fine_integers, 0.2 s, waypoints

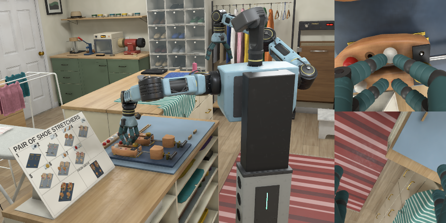R 462 55 1296, 1 1 -100, 0 100 1, 112, tips 19 -66 131, 19 66 131, -19 66 131, -19 -66 131. L 139 583 961, -10 8 -99, -61 -79 0, 6, tips 18 11 130, 19 -11 130, -19 -9 130, -19 9 130. Base. Camera -1408 498 1605, 95 -7 -31, -9 -99 -5
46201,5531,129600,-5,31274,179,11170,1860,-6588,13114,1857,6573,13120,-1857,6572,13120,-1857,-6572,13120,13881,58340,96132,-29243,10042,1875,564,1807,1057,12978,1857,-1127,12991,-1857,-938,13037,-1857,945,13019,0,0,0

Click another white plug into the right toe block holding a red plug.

46334,5785,129621,-2,31278,160,11170,1860,-6583,13117,1857,6567,13123,-1857,6567,13123,-1857,-6567,13123,13899,58539,96132,-29193,10061,1991,0,1797,875,12957,1857,-743,12930,-1857,-445,12904,-1857,453,12888,-14,-15,-1
